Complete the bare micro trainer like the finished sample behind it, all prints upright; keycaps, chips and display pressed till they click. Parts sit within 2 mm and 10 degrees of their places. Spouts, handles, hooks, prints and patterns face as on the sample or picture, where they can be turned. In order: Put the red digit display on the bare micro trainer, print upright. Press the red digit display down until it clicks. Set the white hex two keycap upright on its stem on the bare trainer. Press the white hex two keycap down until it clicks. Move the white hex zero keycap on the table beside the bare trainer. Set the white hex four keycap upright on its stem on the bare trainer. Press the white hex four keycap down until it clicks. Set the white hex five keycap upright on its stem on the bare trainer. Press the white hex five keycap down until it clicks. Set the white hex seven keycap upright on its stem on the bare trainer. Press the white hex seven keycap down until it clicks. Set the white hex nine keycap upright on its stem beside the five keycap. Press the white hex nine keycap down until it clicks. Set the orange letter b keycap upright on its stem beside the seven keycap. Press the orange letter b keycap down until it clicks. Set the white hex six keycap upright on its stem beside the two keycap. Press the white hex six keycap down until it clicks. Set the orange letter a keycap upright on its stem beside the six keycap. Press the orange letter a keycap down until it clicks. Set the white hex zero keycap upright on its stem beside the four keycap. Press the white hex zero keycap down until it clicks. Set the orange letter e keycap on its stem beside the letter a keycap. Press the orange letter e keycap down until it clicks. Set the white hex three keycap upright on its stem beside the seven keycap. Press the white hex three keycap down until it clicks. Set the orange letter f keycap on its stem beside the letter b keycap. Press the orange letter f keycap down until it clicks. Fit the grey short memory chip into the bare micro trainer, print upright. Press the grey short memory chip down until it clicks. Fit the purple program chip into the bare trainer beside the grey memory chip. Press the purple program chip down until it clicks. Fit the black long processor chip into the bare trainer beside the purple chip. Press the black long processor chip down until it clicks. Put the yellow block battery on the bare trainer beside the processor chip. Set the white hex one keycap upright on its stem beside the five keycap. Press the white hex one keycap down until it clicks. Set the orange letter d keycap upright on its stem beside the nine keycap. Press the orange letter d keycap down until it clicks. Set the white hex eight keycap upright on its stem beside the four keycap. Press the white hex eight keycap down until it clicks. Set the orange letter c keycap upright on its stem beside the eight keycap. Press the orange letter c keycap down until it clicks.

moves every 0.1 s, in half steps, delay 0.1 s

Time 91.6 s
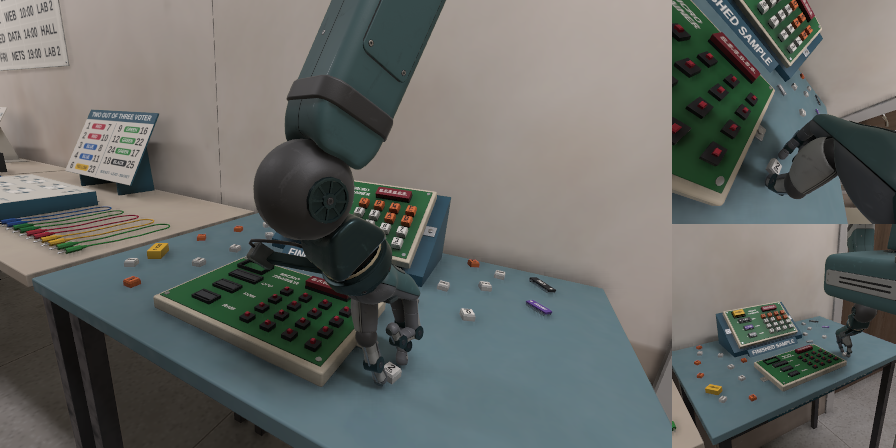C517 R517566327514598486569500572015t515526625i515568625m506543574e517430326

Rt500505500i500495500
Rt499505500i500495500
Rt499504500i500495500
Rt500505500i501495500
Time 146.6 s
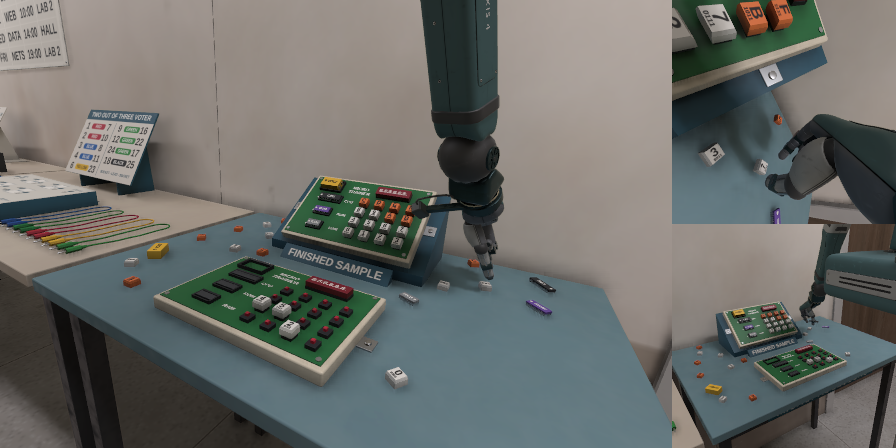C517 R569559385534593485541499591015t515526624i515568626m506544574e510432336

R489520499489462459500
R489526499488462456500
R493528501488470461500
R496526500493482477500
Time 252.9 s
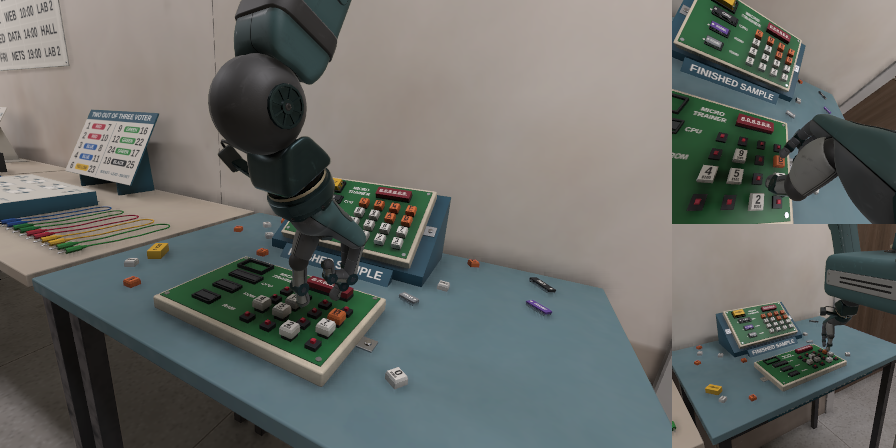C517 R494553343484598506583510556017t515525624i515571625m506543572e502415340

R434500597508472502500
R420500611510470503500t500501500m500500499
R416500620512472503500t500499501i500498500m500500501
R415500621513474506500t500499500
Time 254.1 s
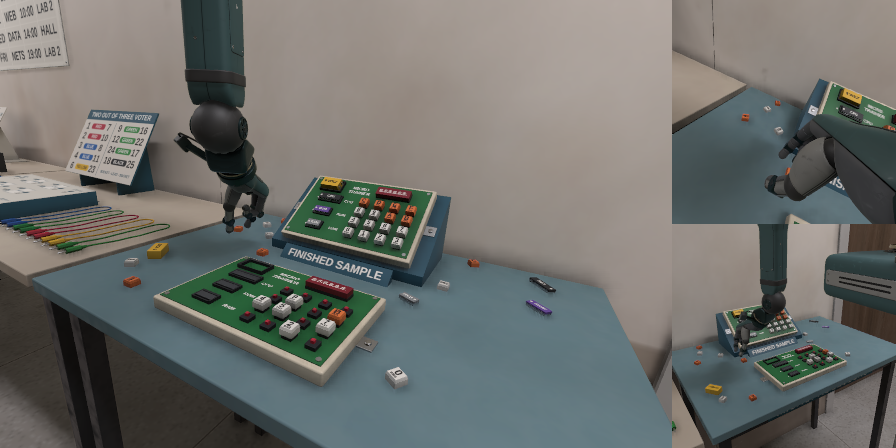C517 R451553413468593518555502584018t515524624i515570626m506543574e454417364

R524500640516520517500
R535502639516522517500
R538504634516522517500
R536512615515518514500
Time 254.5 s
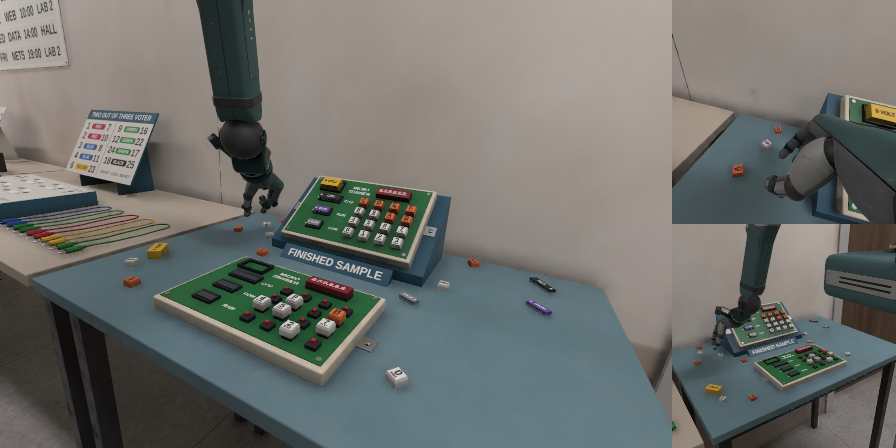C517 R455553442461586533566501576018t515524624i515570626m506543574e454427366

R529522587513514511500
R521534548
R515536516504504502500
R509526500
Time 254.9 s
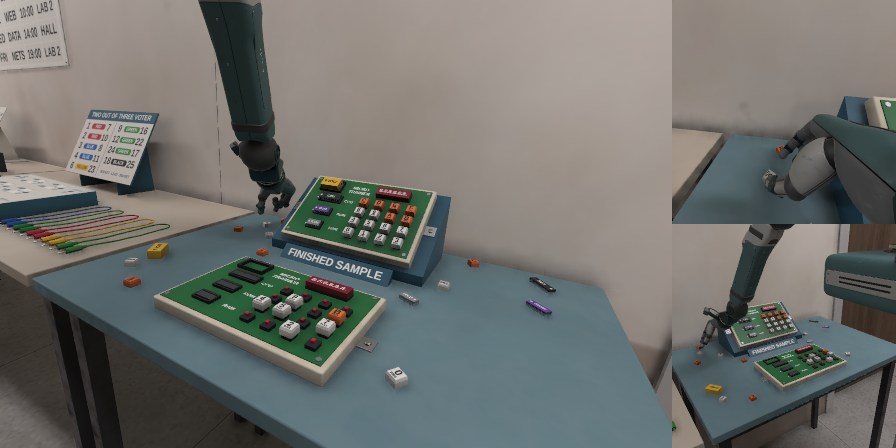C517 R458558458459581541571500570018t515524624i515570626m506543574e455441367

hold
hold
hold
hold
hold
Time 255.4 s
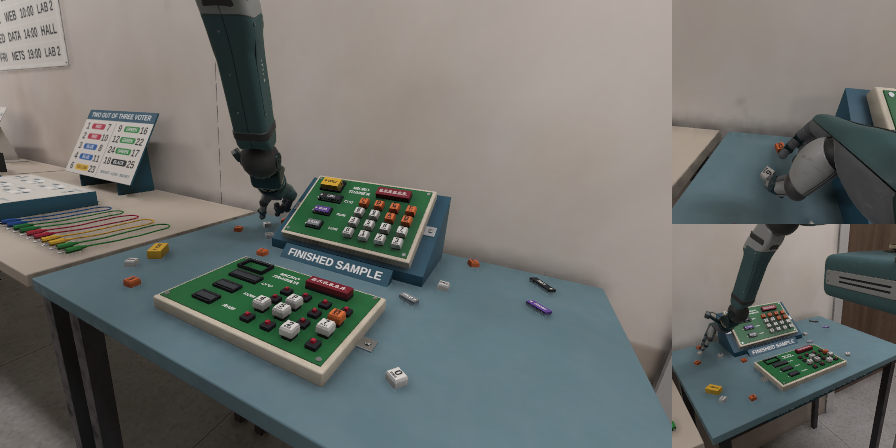C517 R459560458459581542571500570018t515524624i515570626m506543574e456445366

R500504500
R498508504
R497514505
R494520508
R492524507500498500500
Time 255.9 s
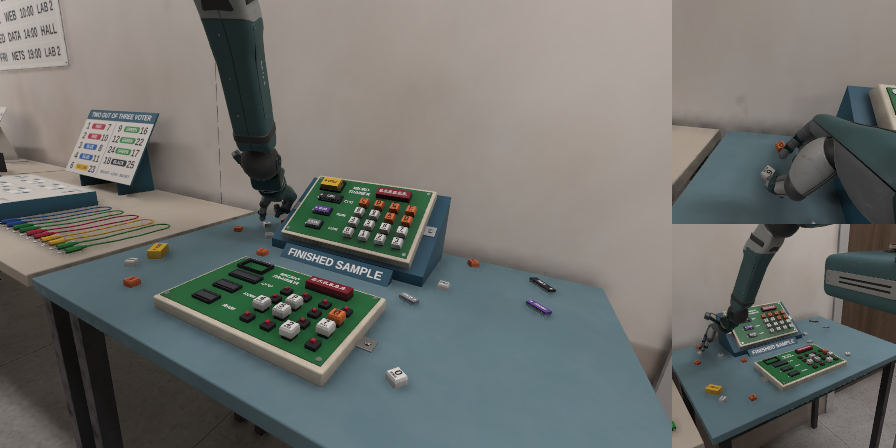C517 R459561458459581542571500570018t515524624i515570626m506543574e456447366

R491524509
R495518506
R497512505
R499504502
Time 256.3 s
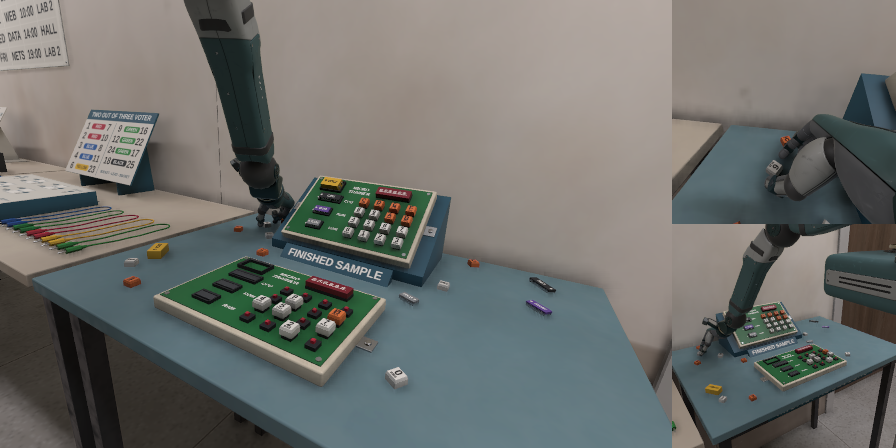C517 R457566460458581541571500571018t515524624i515570626m506543574e455453366

hold
hold
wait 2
Rt500504500i500493499
R500500500
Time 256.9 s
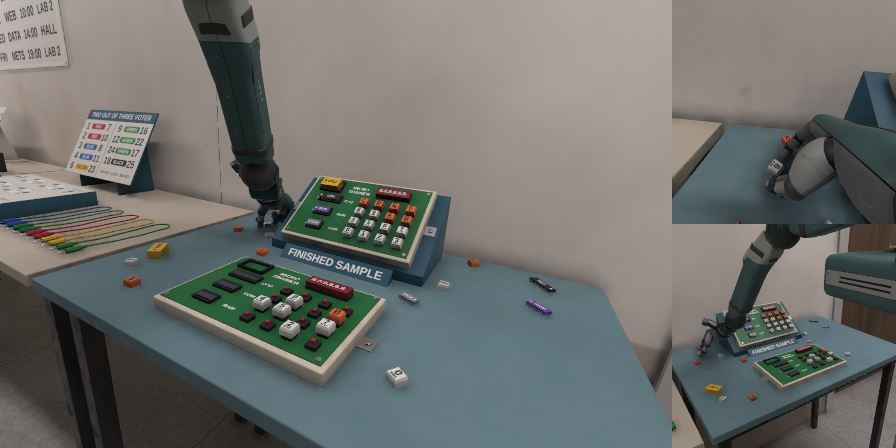C517 R457567460458581541571500571017t515524624i515570626m506543574e454454365

Rt500504500i500494500
Rt499504500i500496500
Rt499504500i500496500
Rt499504500i500495500
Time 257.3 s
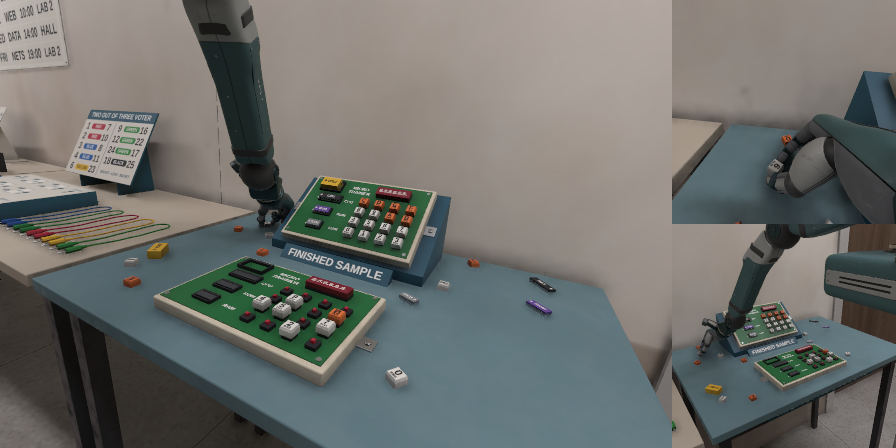C517 R457567460458581541571500571009t516529624i515562625m506543574e454454365

R499500502495494493500t500504500i501495500
R498500504489486486500t500501500i500499500m500500499
R497498505479474474500i500500499
R497498507473460465500t499500499
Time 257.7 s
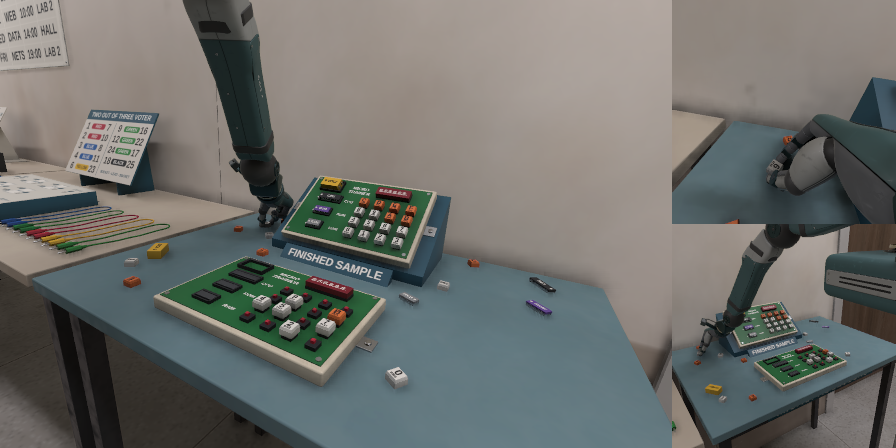C517 R457566461461585535566499575007t516530625i516560626m506543574e454454366

R494498508471442450500m500500499
R491498509474428443500
R490498506480420440500
R489500504488414437500m500500499
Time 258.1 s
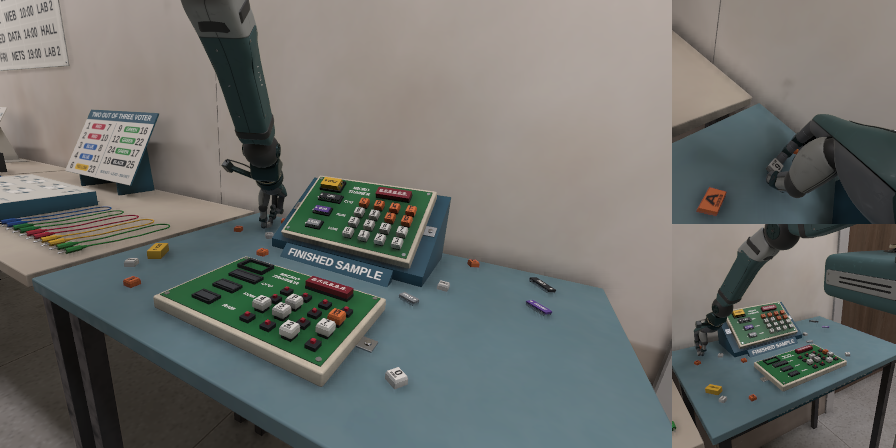C517 R456566461486599505528499596008t516529624i516561625m506543573e453454366

R487500500498412435500
R488502497510414434500
R490504493520420434500
R489506490527428433500
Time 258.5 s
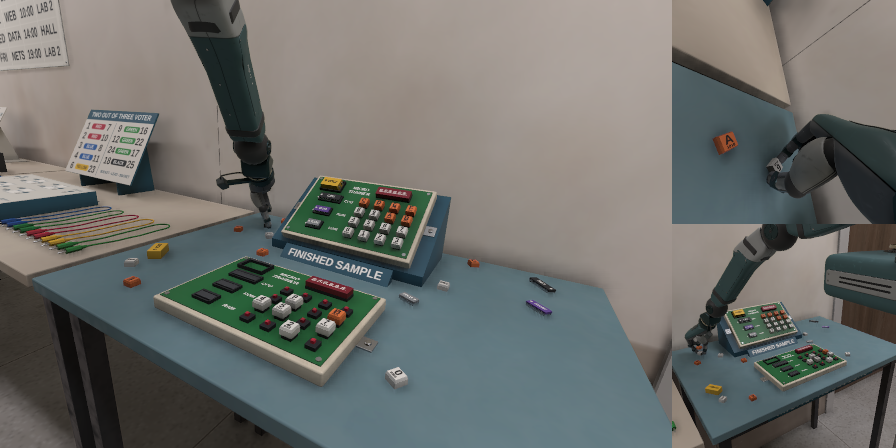C517 R456566461529595511468499595008t515529624i516561625m507543572e450455366

R492506489533442440500
R494506490533456449500
R497506492529472463500
R498504495520482476500
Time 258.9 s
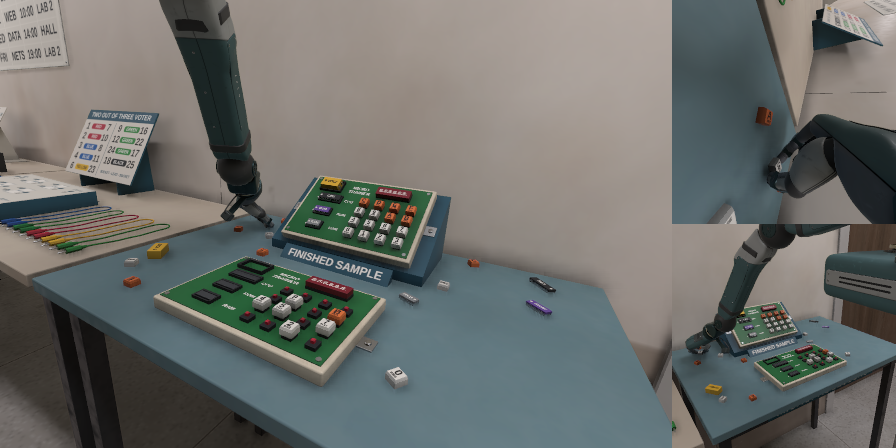C517 R455567461553572545435500576008t515529624i515561625m507543572e447453366

R499502497511492487500
R501502498
hold
Rt501501500
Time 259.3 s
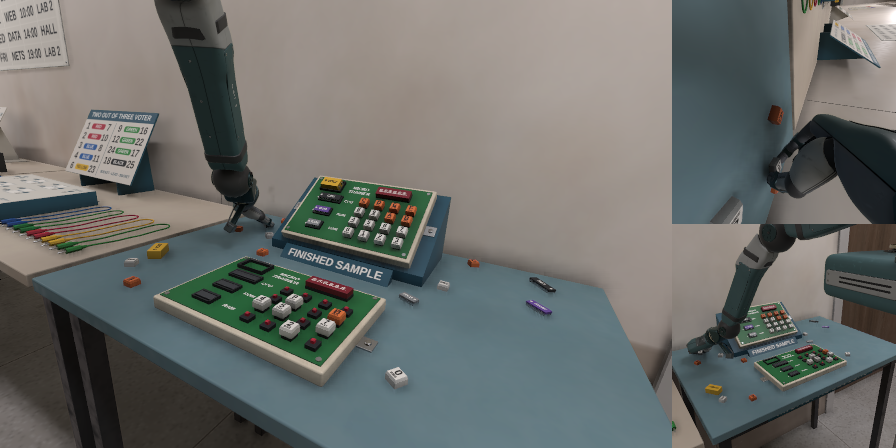C517 R455567461555564553431500572008t515529624i515561625m507543572e447456366

R500500500499502502500
R502498501495504506500t500501500
R503496504487510514500t500499500i500501500
R504494506478520527500t500496500i500503500
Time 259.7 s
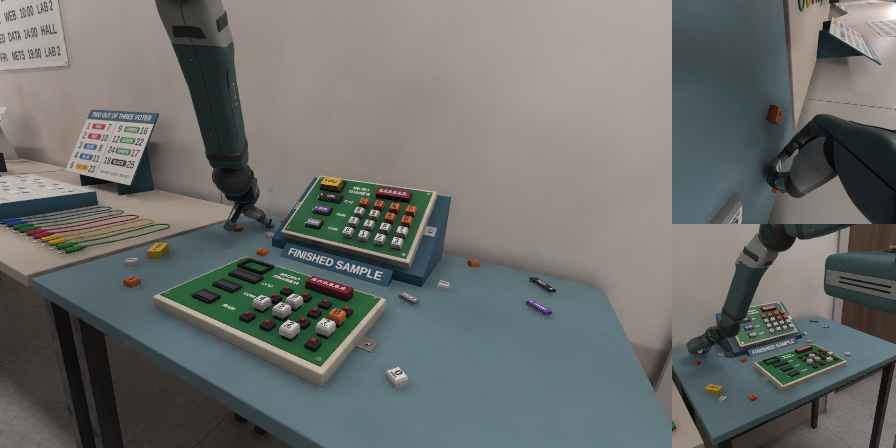C517 R455567461555566552432500573008t515529624i515561625m507543572e447455366

R504494506470530539500t500494500i500506500
R506492510468546553500i500508500m500500501
R508492511468562562500t500498500
R511494510473576569500
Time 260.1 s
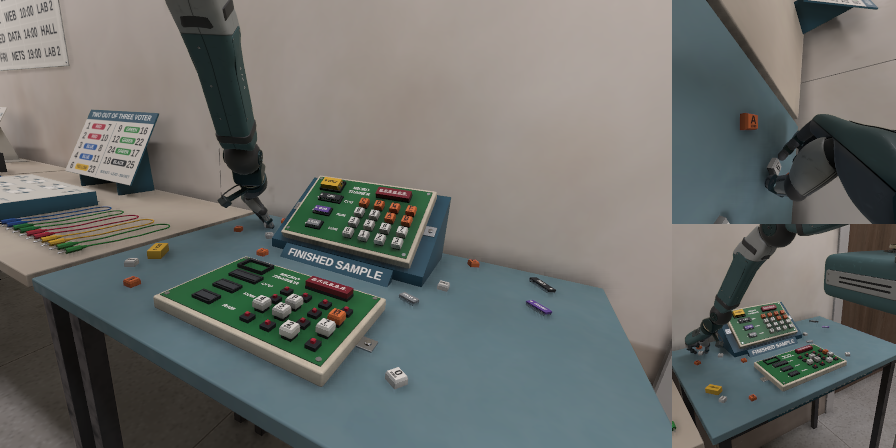C517 R456566461540589522454498589017t515524624i516568625m507543573e448453366

R513496506482586571500m500500501
R513498502495592571500
R513500495505592569500
R514500493517588566500
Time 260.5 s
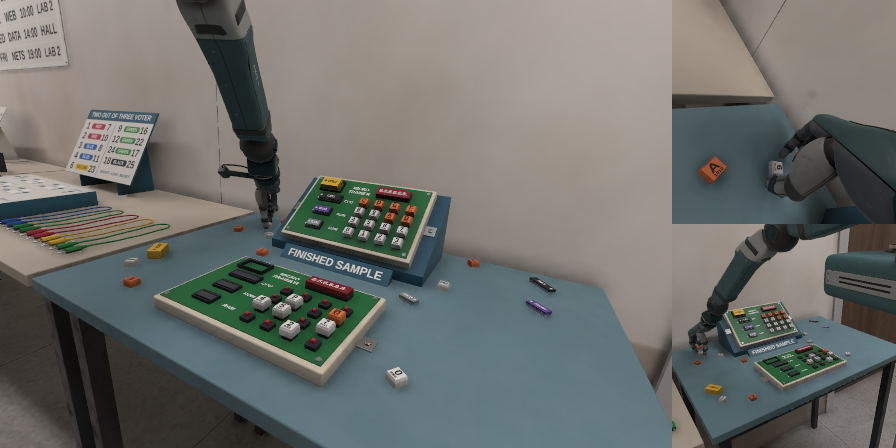C517 R456566461497600501513499599018t515524624i516570625m507543574e452456365

R511504492526580561500
R509506491529564551500
R507504490528548542500
R505504494523532531500t500499500
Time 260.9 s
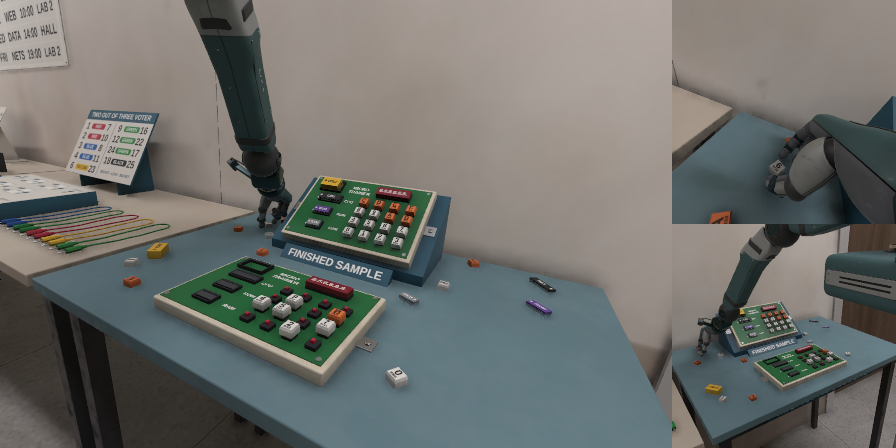C517 R457566461465589528561500579017t515524624i516570625m507543574e454453366

R503504495517520519500
R502502496509510509500
hold
hold
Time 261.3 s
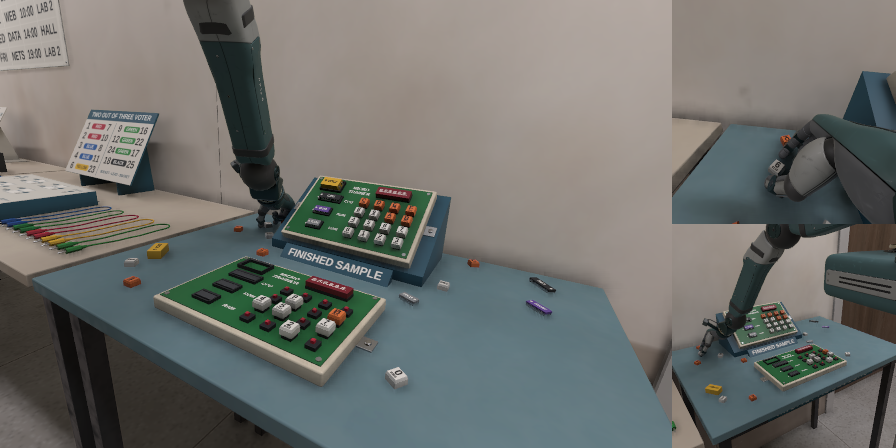C517 R457567460459581541571500571018t515524624i516570625m507543574e455454365

R499500502500500500500
hold
R500500500
Rt500504500i500496500
R500500500495494493500
R501498503490490489500
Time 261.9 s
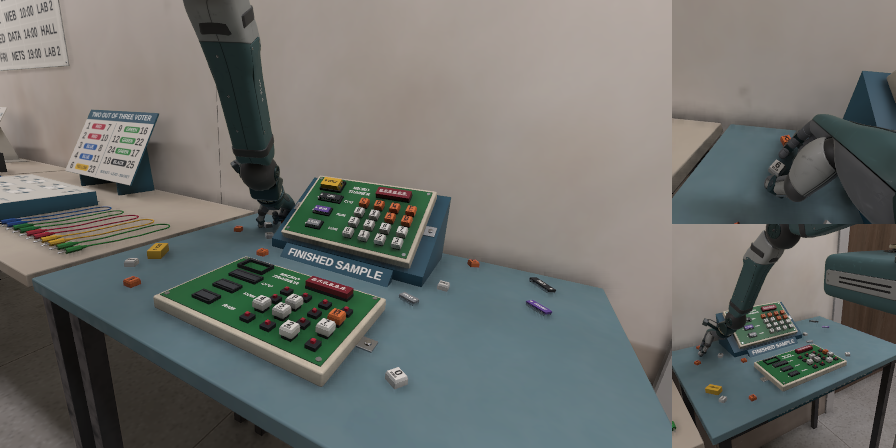C517 R457567460458581542571500571017t516524624i516569625m507543574e455454365

R501498503493492492500t499503500i499496500
Rt499503500
Ri500496500
Rt500503500i501495500
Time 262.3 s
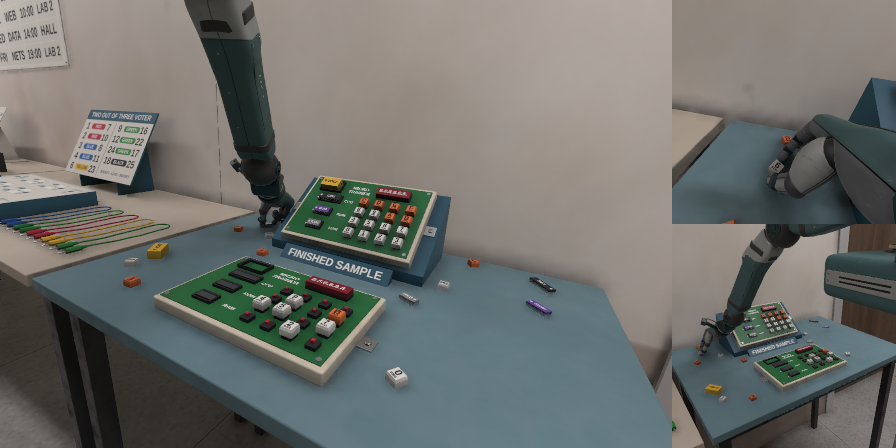C517 R458566460461585536567500574011t516528624i515564625m507543574e455453366

Rt500503500
R500500500498498499500t500504500i501495500
R500500500495494493500t499500500i500500499
R499500502490486489500t500499500m500500499
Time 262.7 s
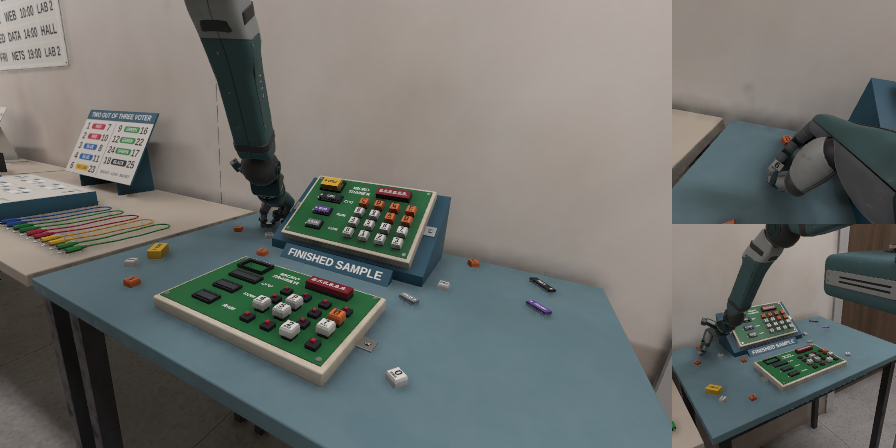C517 R458566460461585536567500574007t515530624i516561626m507543574e455453366

R497500505483474476500
R497498507477460465500
R494498508476442453500t499500500m500500499
R492498507477430447500
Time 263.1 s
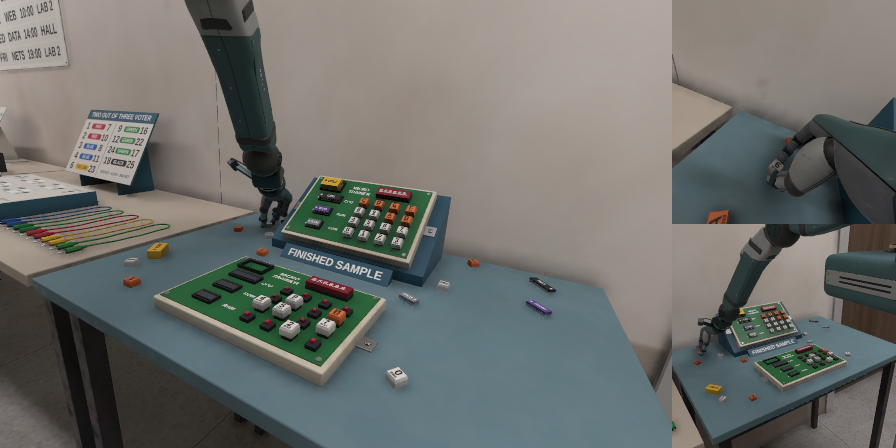C517 R457566461470593520553499585008t517530624i516562625m507543573e454453366

R491500505484422441500
R489500504490420442500
R489500499498428448500
R490502497504442455500
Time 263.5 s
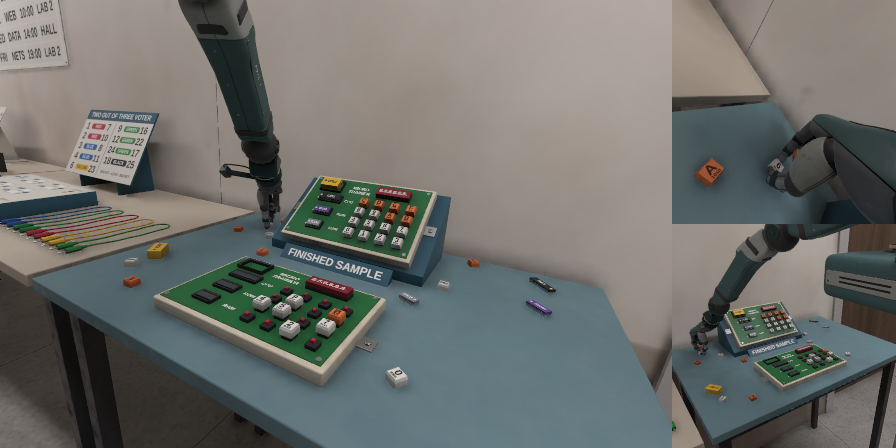C517 R457566461505600501503499600008t516529624i516562625m507544573e452456365

R495502497505458467500
R496502498503474479500t500501500
R498500499503488490500
R498500499
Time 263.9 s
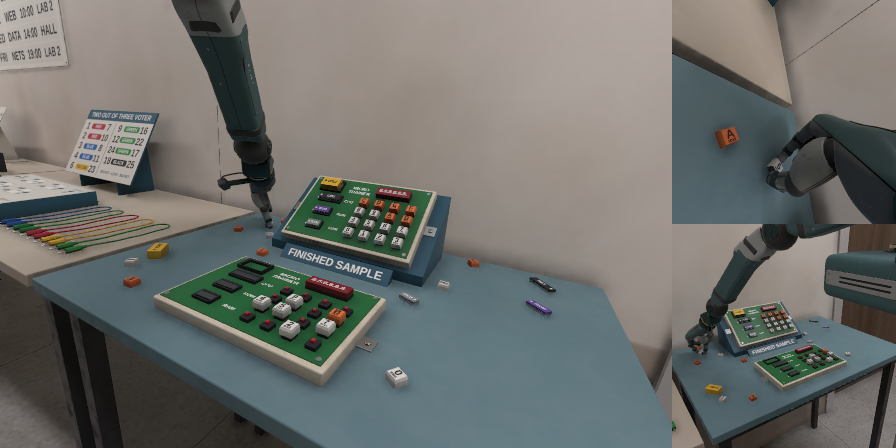C517 R457566461527596508471500596008t516529624i516562625m507544573e450455366

hold
R500500500500500500500
hold
R502500501500506504500
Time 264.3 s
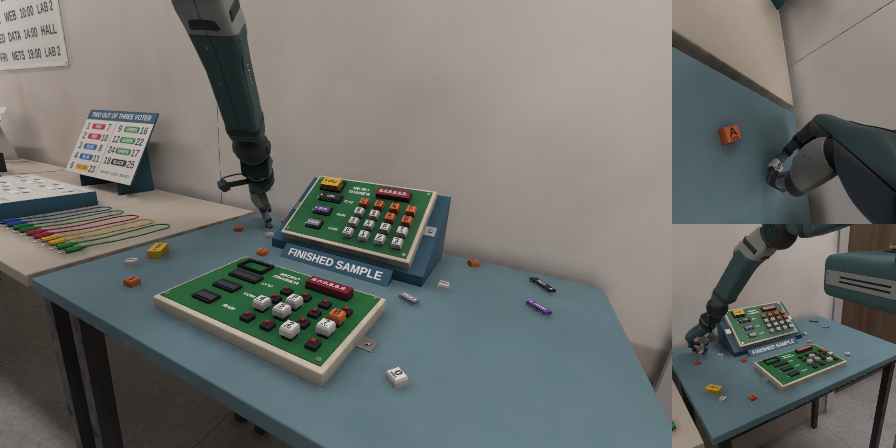C517 R457566461529595509469500595008t515530625i516562625m507544573e450454366

R502498501497512510500t500499500i500501500
R504498502496522518500t500496500i500504500
R505498503496528522500
R506498501497526521500
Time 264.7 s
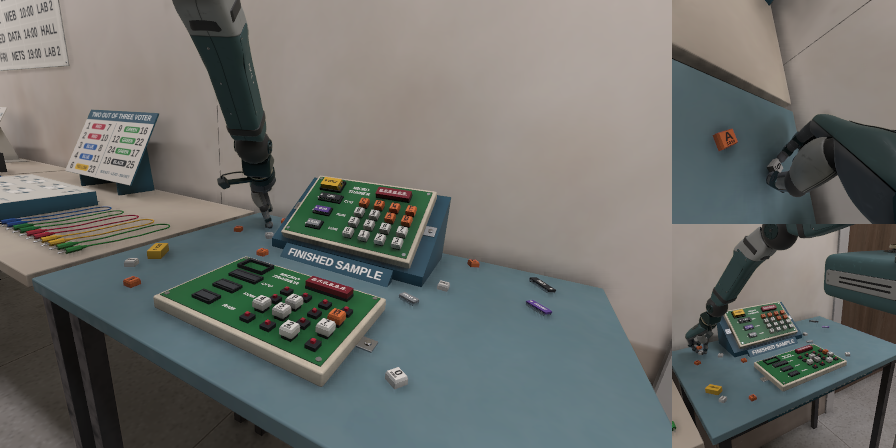C517 R457566461525597507474500597009t515529625i516562625m507544573e450455366

R504500500498520514500i499502501m500500501
Ri499502501
hold
R502498501500500500500i500501500m500500501
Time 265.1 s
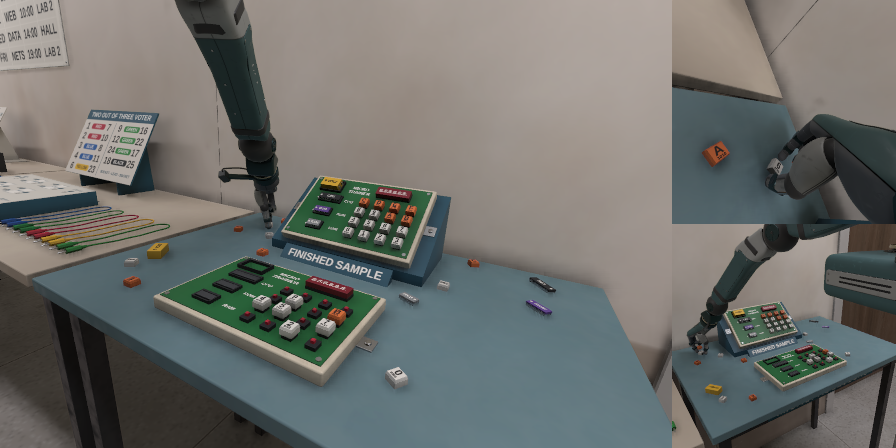C517 R457566461513599501491500600014t515526624i515567625m507543573e451456366

hold
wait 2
R500498500t500506500i500495500
R503496499499502502500
Ri500494500
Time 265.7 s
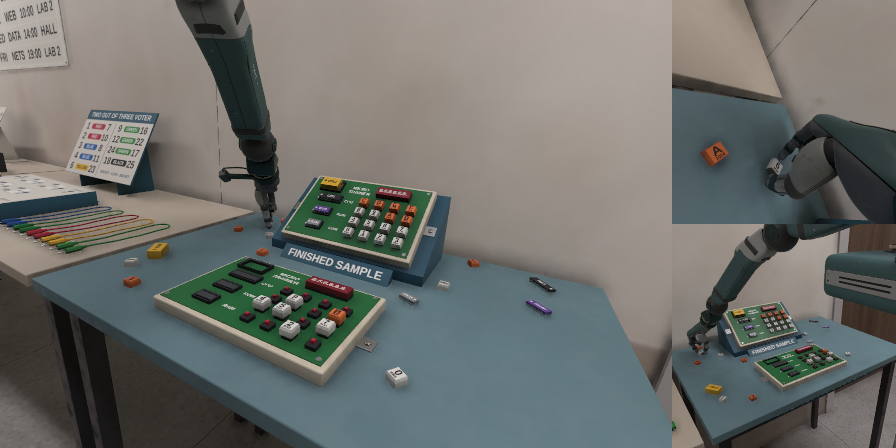C517 R457566461513599501491500600014t515527625i515567626m507543574e451455366

Rt500505500i501494500
R500500500t500505500i501494500
Rt500502500
Rt500501499i500498499
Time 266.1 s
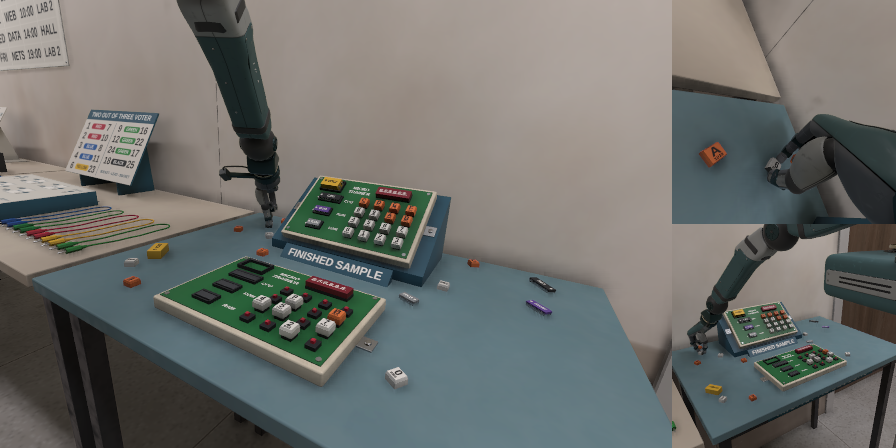C517 R457565461512599501492500600005t515532625i516560626m507543574e451455366

Ri500499499m500500499
hold
hold
hold
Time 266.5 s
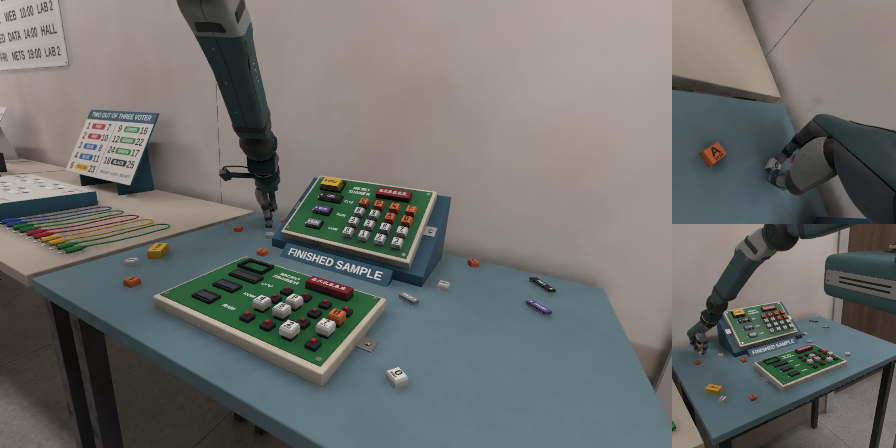C517 R457565461512599501492500600005t515532624i516560626m507544573e451455366

R500498500
R500496500m500500499
R501490498
R502470492
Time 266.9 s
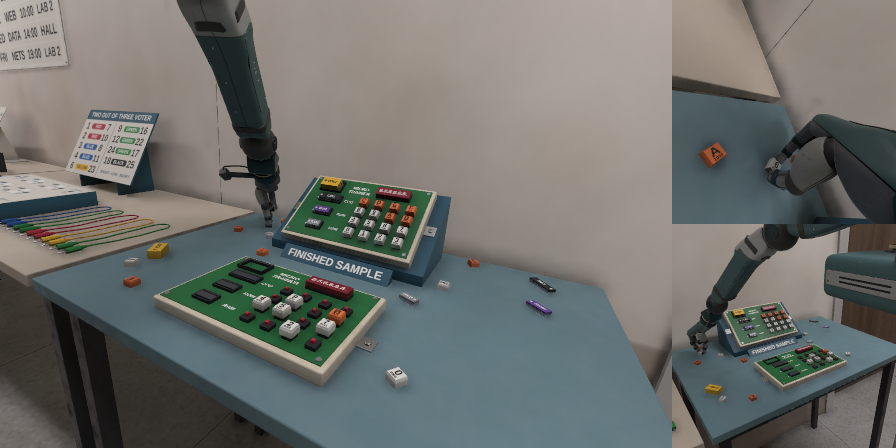C517 R457565461512599501492500600005t515532624i516560626m507544573e451455366

R504450478
R507438448500502500500
R510442414500504500500
R513462384500504500500
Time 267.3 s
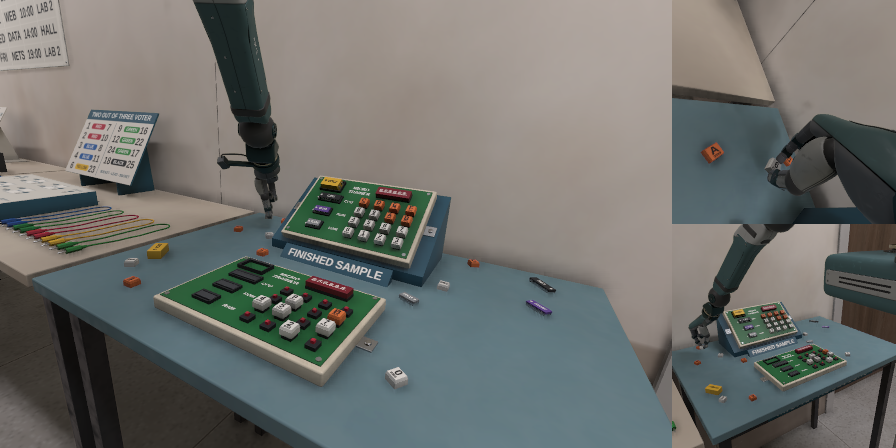C517 R458557456513599501493500600005t515532624i516560626m507544572e452440367

R514484365498504499500
R515498357498506499500
R518502356498506499500
R518502356498508499500
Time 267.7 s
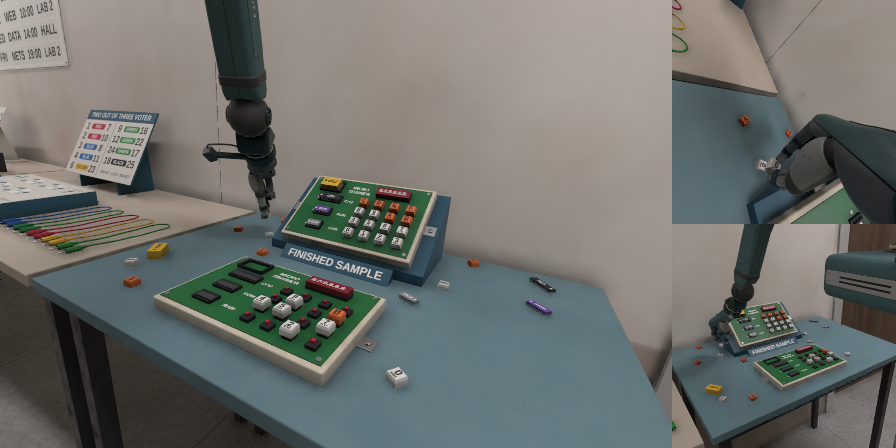C517 R461552431513599501496499600005t515532624i516560626m507544572e455419364

R517502357498508499500
R522502357498510499500
R525502359498510499500
R533502361498514499500
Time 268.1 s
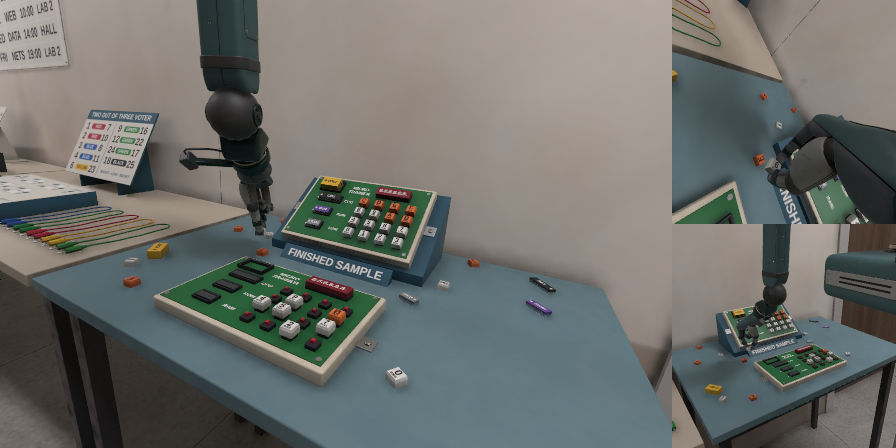C517 R464552405513599501501499600005t515532624i516560626m507544572e459412362

R541502362498518499500
R552502368498524499500
R560502369498528499500
R569502374498534499500
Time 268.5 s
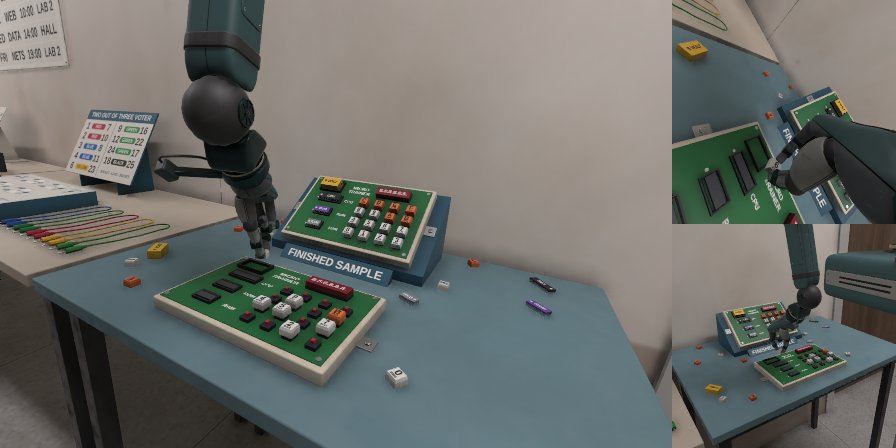C517 R472552374513599499514499599005t515532624i516560626m507544572e469412359

R574500378498538499500
R570500391498538499500
R558504410498534499500
R539516441499522497500
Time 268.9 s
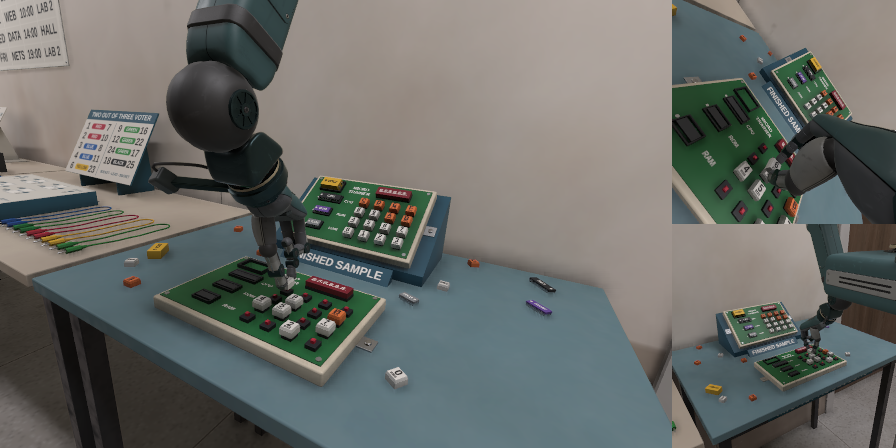C517 R485552350512599495538500593005t515532624i516560626m507544572e488417352

R522524468499512497500
R511520487
hold
hold
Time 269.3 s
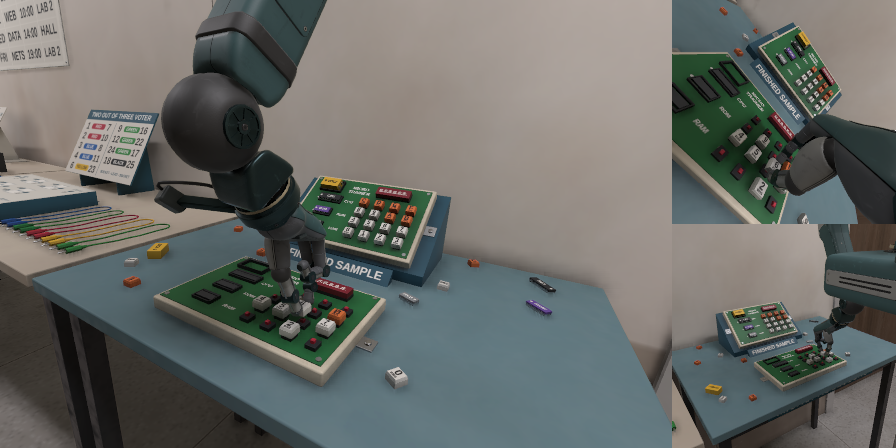C517 R490555342513599493548500588005t515532624i516560626m507544572e497423347

hold
hold
R502504501
R502508501
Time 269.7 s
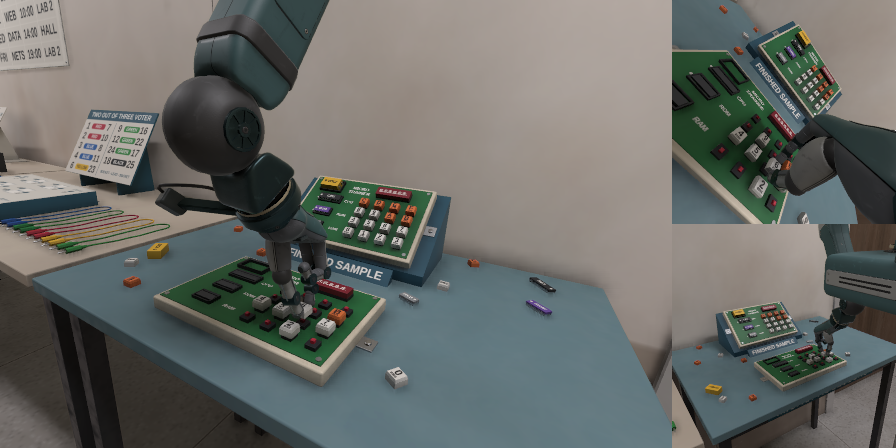C517 R490556341513599493548500588005t515532624i516560626m507544572e497423347

R500512500
R500512500
R500508500
hold
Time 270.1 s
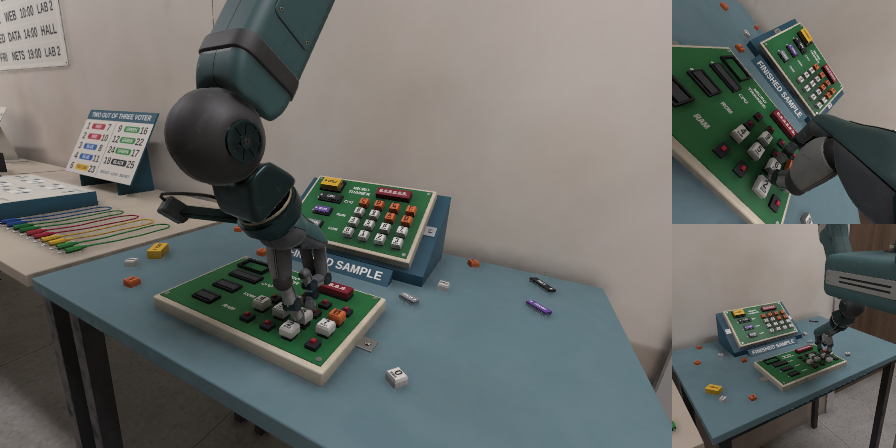C517 R491558342513599493548500588005t515532624i516560626m507544572e498425347

hold
hold
Ri500499500
Rt500499500i500501500
Rt500496500i500503500
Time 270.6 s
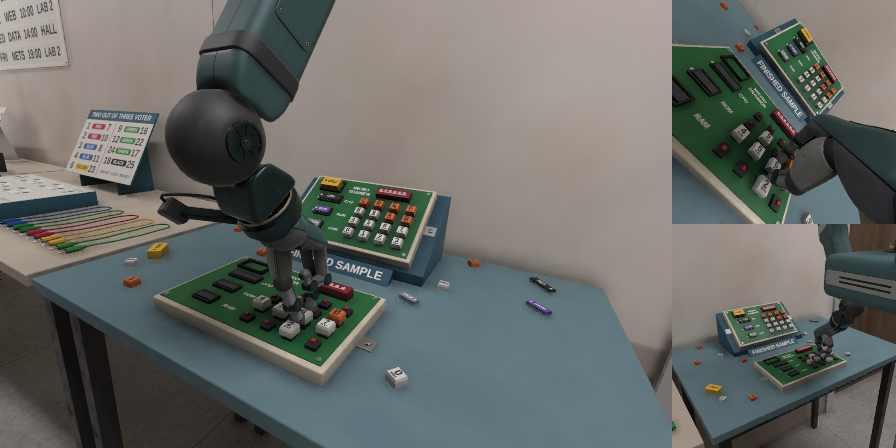C517 R491558342513599493548500588005t515533624i516561626m507544572e498425347

Rt500494500i500505500
Rt500487501i500511500m500500501
Rt500485501
Rt500483501i499506500
